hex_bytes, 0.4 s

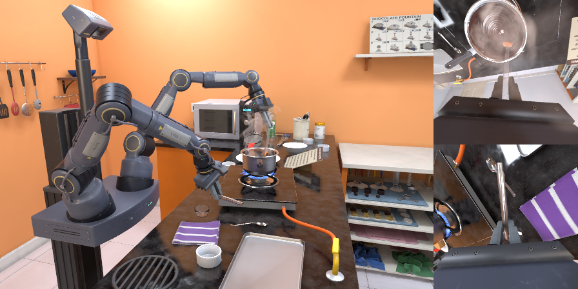R -5 456 1091, 27 91 32, -59 42 -69, 12. L 231 255 1394, 36 89 -29, 63 0 78, 11. Base. Camera 1430, 0 24 97, 100 1 0

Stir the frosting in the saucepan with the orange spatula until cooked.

7FB7FF7FE800800800FFFA7773D6B8800800800FF8800800800
